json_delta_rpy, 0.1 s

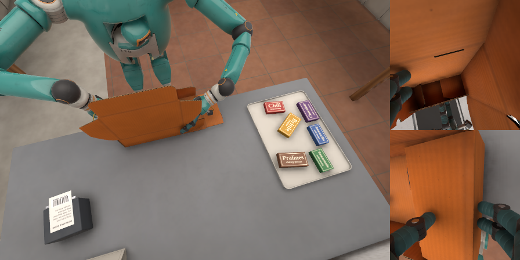R 449 -120 80, 2 36 -93, -1 -93 -36, 53, tips 0 -33 144, 12 36 146, -12 36 146. L 498 114 45, 16 -87 -47, 95 0 32, 112, tips 0 65 146, 12 -64 147, -12 -64 147. Base. Camera 862 90 753, -39 9 -92, 26 96 -1

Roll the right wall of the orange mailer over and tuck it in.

{"right": {"position": {"x": -0.1, "y": -0.2, "z": 1.4}, "rotation": {"roll": 1.6, "pitch": 0.1, "yaw": 0.0}, "grip": 0.44, "thumb": {"thumb_x": 0.0, "thumb_y": -1.8, "thumb_z": -0.1}}, "left": {"grip": 0.88}}
